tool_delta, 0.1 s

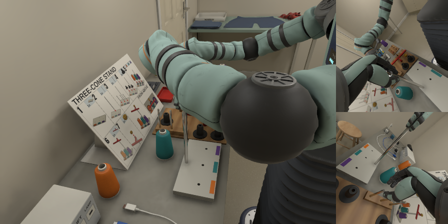R 27 442 701, -1 100 -1, -52 -1 -86, 20, tips 12 23 104, 20 55 105, 6 56 105. L 24 330 533, 0 100 -1, -39 -1 -92, 3, tips 14 -32 103, 20 -48 105, 5 -48 105. Base. Camera 587, -4 55 83, 100 7 0

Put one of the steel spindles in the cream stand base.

R500500500500500500501t500500500i500500500m500500500 L499499500500500555497t499488495i498508497m500507497 B500500500
